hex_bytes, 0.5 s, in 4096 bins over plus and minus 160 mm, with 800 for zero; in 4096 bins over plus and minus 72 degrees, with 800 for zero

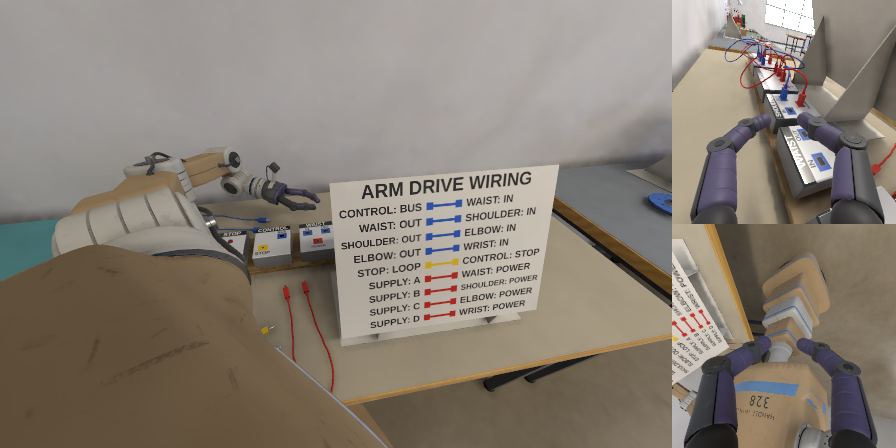R 414 247 -124, -39 91 15, 8 19 -98, 28, tips 0 -23 146, 0 22 146. L -68 405 513, 96 18 -21, -16 -24 -96, 29, tips 0 23 146, 0 -23 146. Base. Head 50 44. Camera 1340, 0 69 72, 100 1 0

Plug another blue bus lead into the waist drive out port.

7BA7DF8067FE803800C678008008008008008007E77F07C6800801802C5180080080080080080052AB0B8C4800800
